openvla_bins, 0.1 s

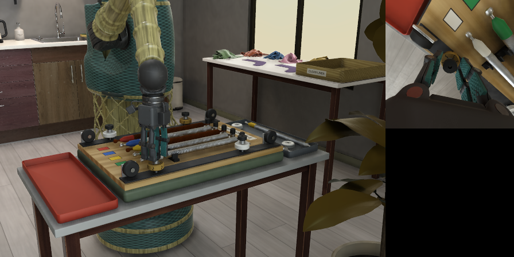R -113 70 1242, 0 96 29, 56 -24 79, 42. Base. Camera 556, -1 -96 -29

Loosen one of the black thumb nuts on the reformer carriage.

128 128 128 128 128 128 4 128 128 128
